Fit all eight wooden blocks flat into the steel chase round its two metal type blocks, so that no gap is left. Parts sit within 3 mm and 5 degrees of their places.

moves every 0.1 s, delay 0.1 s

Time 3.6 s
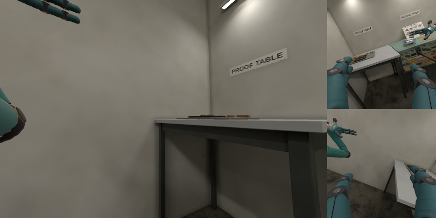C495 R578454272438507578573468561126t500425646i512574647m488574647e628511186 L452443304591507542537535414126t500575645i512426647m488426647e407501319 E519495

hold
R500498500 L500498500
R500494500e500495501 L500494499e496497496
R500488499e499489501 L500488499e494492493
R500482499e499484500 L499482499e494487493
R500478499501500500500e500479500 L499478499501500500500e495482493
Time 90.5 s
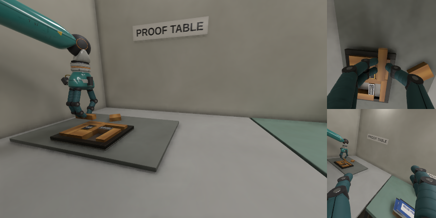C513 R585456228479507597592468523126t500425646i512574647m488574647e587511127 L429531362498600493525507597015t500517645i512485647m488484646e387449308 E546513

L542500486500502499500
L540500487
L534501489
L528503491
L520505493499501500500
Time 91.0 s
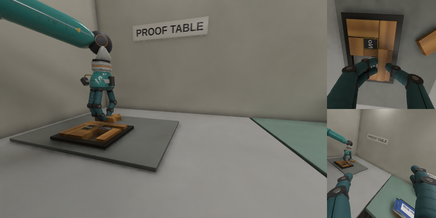C513 R585456228479507597592468523126t500425646i512574647m488574647e587511127 L451531354498600493527507596015t500517645i512485647m488484646e395452316 E546513

L513506495
L506505498
L502504499
hold
L500501500
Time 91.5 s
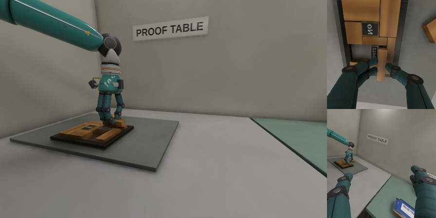C513 R585456228479507597592468523126t500425646i512574647m488574647e587511127 L456533352498600493528508596015t500517645i512485647m488484646e397453318 E546513

hold
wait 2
L499500500501499500500
L498500501502498500500i500508498
L498501500
L499503500
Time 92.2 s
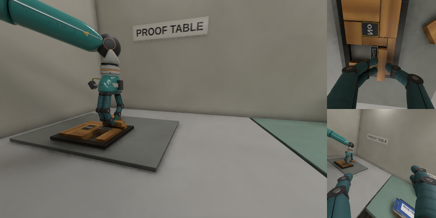C513 R585456228479507597592468523126t500425646i512574647m488574647e587511127 L456534352498600494526506596015t500517645i512485647m488484646e396452318 E546513

L499505500
L499505500
L499504500
L499503500
hold
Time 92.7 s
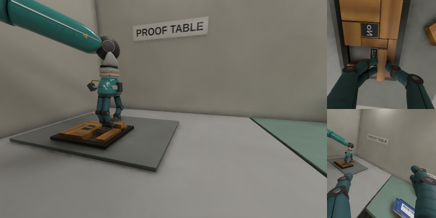C513 R585456228479507597592468523126t500425646i512574647m488574647e587511127 L455535352498600494526506596015t500516645i512485647m488484646e396453318 E546513

hold
hold
Lt500495499i500504499m500504499
Lt500499500i500501500m500501500
L500499500t500501500i500498500m500498500
Lt500502499i500497500m500497500
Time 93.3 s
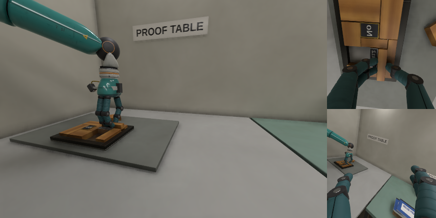C513 R585456228479507597592468523126t500425646i512574647m488574647e587511127 L455536352498600494526506596017t500518646i512485647m488484647e396453318 E546513

L500496500t500503500i500496500m500496500
L500494500t500505500i500494500m500496500
Lt500503500i500496499
Lt500502500
hold
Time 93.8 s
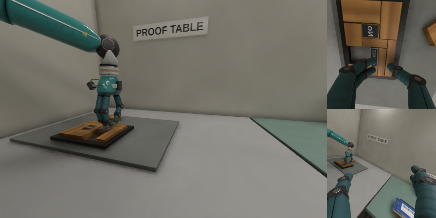C513 R585456228479507597592468523126t500425646i512574647m488574647e587511127 L455534352498600494526506596027t500522645i512478647m488479647e396452317 E546513

L500499500
L500498501501499500500t500504500i500496500m500496500
L499490504503495500500t500513500i500488500m500487500
L497482508506491500500t500520500i500480500m500480500
L494482514508488500500t500518500i500482500m500481500
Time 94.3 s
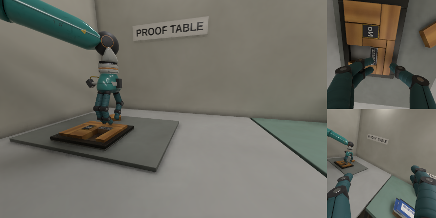C513 R585456228479507597592468523126t500425646i512574647m488574647e587511127 L455530354498600499520501598048t500534646i512468647m488468647e395451316 E546513

L492487520508486499500i500488500
L491493523509486499500
L491497523509486498500t500502500
L491500522509486498500
L491501522509486498500
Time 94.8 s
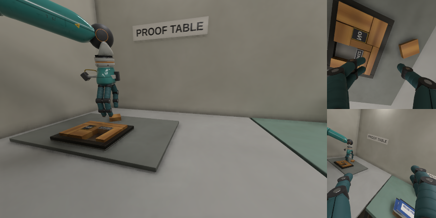C513 R585456228479507597592468523126t500425646i512574647m488574647e587511127 L450526366499599515493485599071t500545646i512457647m488456647e392450314 E546513

L491501522509486497500
L491502522509486496500
L490502523509487496500
L491502523509488496500
L492502520507491497500
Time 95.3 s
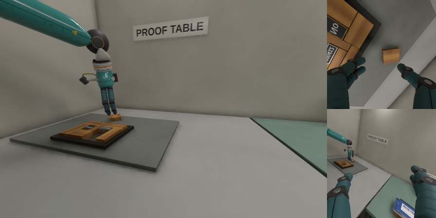C513 R585456228479507597592468523126t500425646i512574647m488574647e587511127 L446527378500596529470472591072t500545646i512456647m488456647e392450313 E546513

L494501516505493498500
L496500511
L498500506501499499500
L499500502
hold
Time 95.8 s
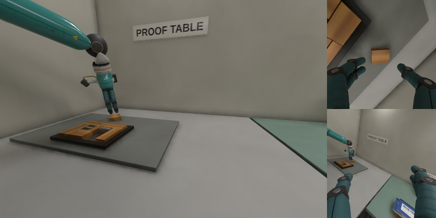C513 R585456228479507597592468523126t500425646i512574647m488574647e587511127 L444528384500594535461468586072t500545646i512456647m488456647e392451313 E546513

L500500500
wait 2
L499505505493500500500
L499510509486499500500
L500512510484500500500
L500511509484500500500e523509521
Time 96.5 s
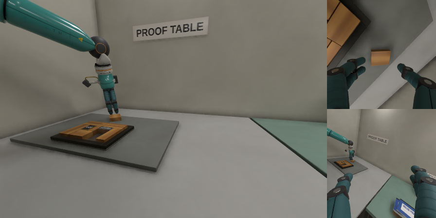C513 R585456228479507597592468523126t500425646i512574647m488574647e587511127 L443530386500597522461479590072t500545646i512456647m488456647e398454319 E546513

L500512507484500500500e526510520
L501512506485500500500e528511520
L500516503489500500500
L500513502496500500500
L499512500
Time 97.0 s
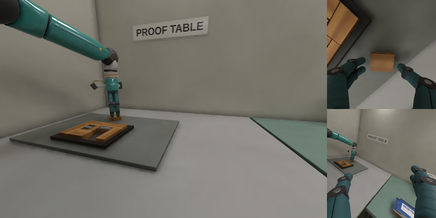C513 R585456228479507597592468523126t500425646i512574647m488574647e587510127 L443536389500600498461502592072t500545646i512456647m488456647e408458327 E546513

L500508500500500500500
L500504500
L500502500
hold
hold
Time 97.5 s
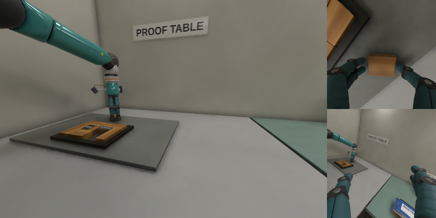C513 R585456228479507597592468523126t500425646i512574647m488574647e587510127 L443540389500600497461503592072t500545646i512456647m488456647e409460327 E546513

hold
Lt500495500i500505500m500505500
L500499500
Lt500495500i500505500m500505500
Lt500495500i500505500m500505500
Lt500495500i500505500m500505500
Lt500495500i500505500m500505500
Lt500500499i500501500m500505500
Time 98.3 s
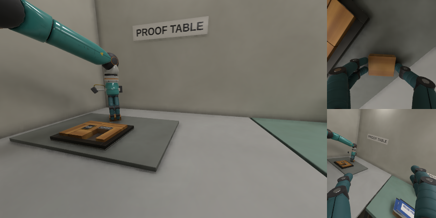C513 R585456228479507597592468523126t500425646i512574647m488574647e587511127 L443540389500600497461503592058t500538646i512463647m488463647e409459327 E546513

Lt500497500i500502500m500502500
Lt500493499i500505499m500504499
Lt500488499i500508499m500506499
Lt500489498m500507499
Lt500489498i500509499m500508499
L500495500
L500489500
L500483499
L500480498
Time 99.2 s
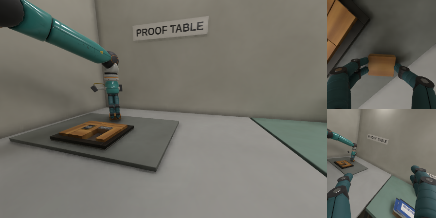C513 R585456228479507597592468523126t500425646i512574647m488574647e587510127 L443537389500600497461503592055t500536646i512464647m488464647e408458327 E546513

L501481496
L501487492
L501493493
hold
L500500499
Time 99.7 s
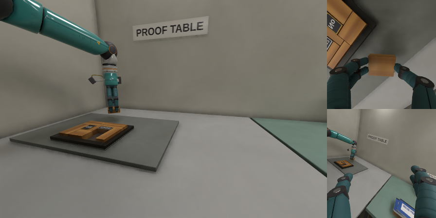C513 R585456228479507597592468523126t500425646i512574647m488574647e587511127 L444530386500600497461502592055t500536646i512464647m488464647e406456325 E546513

hold
hold
L501500488500504499500
L502499474499508499500
L502498465499512498500
L503498462500515497500
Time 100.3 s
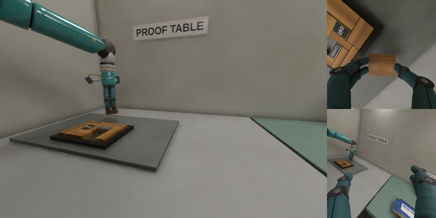C513 R585456228479507597592468523126t500425646i512574647m488574647e587510127 L444530379501600497468503595055t500536646i512464647m488464647e402454322 E546513

L504499462500517496500
L504499464499517496500
L503499465499517497500
L503499465500517497500
L502499464500517496500
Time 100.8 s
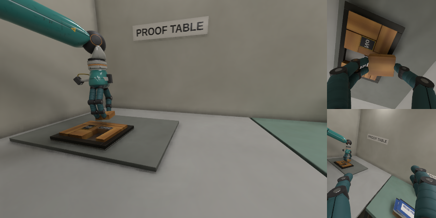C513 R585456228479507597592468523126t500425646i512574647m488574647e587511127 L446529358506600496500504600055t500536646i512464647m488464647e391450312 E546513

L503499464500516496500
L503501467500514497500
L503503471500511498500
L502504479500507498500
L501505486500504499500
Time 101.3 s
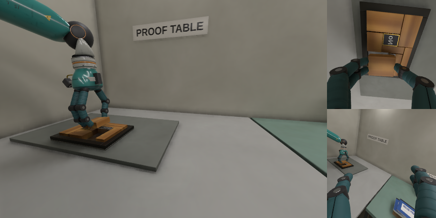C513 R585456228479507597592468523126t500425646i512574647m488574647e587511127 L447530341510599494525503597055t500536646i512464647m488464647e384447303 E546513

L500505493499502499500
L500504497
L500502499500500500500
L500501500
hold
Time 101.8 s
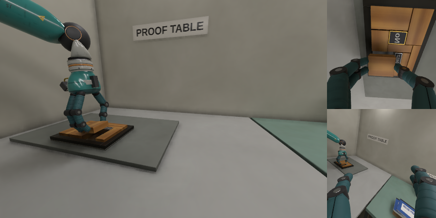C513 R585456228479507597592468523126t500425646i512574647m488574647e587510127 L448532338511599494528503596055t500536646i512464647m488464647e383447302 E546513

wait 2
L500502500
L499504501
L499505501
L500505501
L500504501
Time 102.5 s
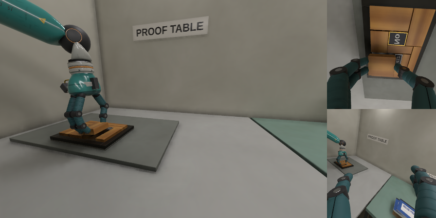C513 R585456228479507597592468523126t500425646i512574647m488574647e587510127 L447533338511599494528503596055t500536646i512464647m488464647e383447303 E546513

L499504501
L499503500501501502500
L500502500502501504500
L502501500502500507500
L502502500503500509500
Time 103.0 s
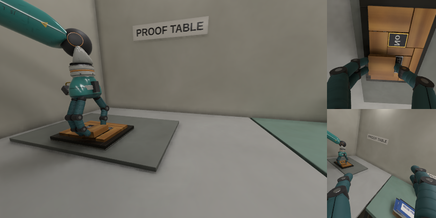C513 R585456228479507597592468523126t500425646i512574647m488574647e587510127 L447535338508600495529502596055t500536646i512464647m488464647e384447304 E546513

L502503499505500506500
L501503498507500501500
L499503498508500498500
L499503498507500497500e492500491
L500502498505500498500
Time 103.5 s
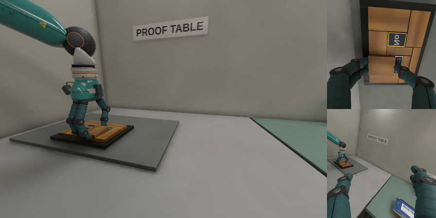C513 R585456228479507597592468523126t500425646i512574647m488574647e587510127 L447537338502600507528493596055t500536646i512464647m488464647e384447304 E546513

hold
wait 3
Lt500495499i500505499m500504499
L500499500t500499500i500501500m500501500
Lt500501500i500498500m500498500
L500498500t500502500i500497500m500497500
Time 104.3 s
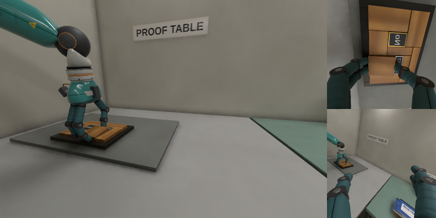C513 R585456228479507597592468523126t500425646i512574647m488574647e587511127 L447537338503599510528490595056t500537646i512464647m488464647e384448303 E546513

L500494500t500504500i500496500m500496500
L500490500t500505500i500495500m500495500
L500493500i500497500m500497500
hold
hold
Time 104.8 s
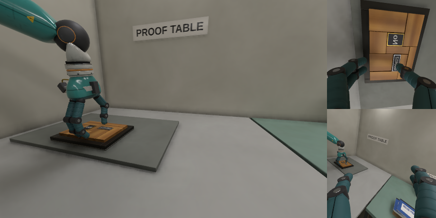C513 R585456228479507597592468523126t500425646i512574647m488574647e587511127 L447534338503599510528490595066t500542646i512459647m488459647e383447302 E546513

hold
L500488500t500508500i500492500m500492500
L500475499502500500500t500511500i500488500m500488500
L500465498504500500500t500510500
L500460497505500500500
L500458495506500499500
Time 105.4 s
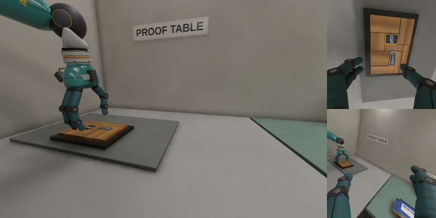C513 R585456228479507597592468523126t500425646i512574647m488574647e587511127 L448525338503599513528487595086t500552646i512449647m488449647e381446298 E546513

L500459495506500499500e491503486
L500462495505500500500e493504491
L501467495504500500500e496502495
L500474496503500500500e497501496
L500481498502500500500
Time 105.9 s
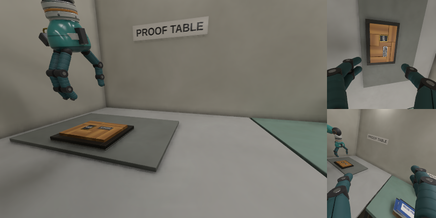C513 R585456228479507597592468523126t500425646i512574647m488574647e587511127 L448502335504597524528476593090t500554646i512447647m488447647e376447291 E546513

L500488499501500500500
L500492499501500500500
hold
hold
hold
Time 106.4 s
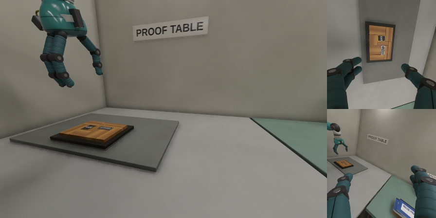C513 R585456228479507597592468523126t500425646i512574647m488574647e587511127 L448497335504596526528474592090t500554646i512447647m488447647e376447291 E546513

hold
hold
hold
hold
hold
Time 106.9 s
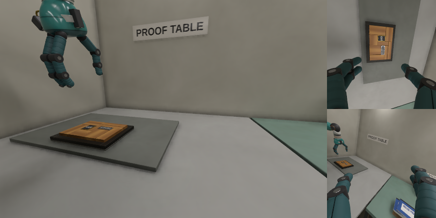C513 R585456228479507597592468523126t500425646i512574647m488574647e587511127 L448497335504596526528474592090t500554646i512447647m488447647e376447291 E546513

hold
hold
hold
hold
hold
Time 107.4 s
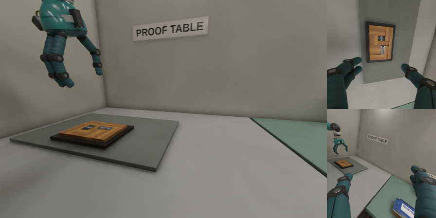C513 R585456228479507597592468523126t500425646i512574647m488574647e587511127 L448497335504596526528474592090t500554646i512447647m488447647e376447291 E546513

done
